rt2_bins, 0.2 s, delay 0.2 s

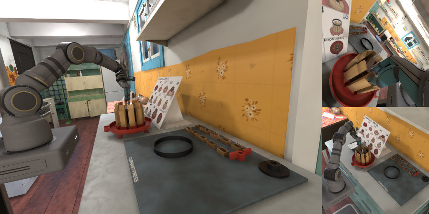R 435 224 161, -5 -12 -99, 4 -99 12, 4, tips 14 31 104, 18 48 105, 4 48 105. Base. Camera 358 -641 282, 29 93 -20, 95 -31 -8

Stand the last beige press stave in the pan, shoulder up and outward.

0 128 128 124 128 128 128 255 128 128 128 128 128 128 128 128 128 128 128 128
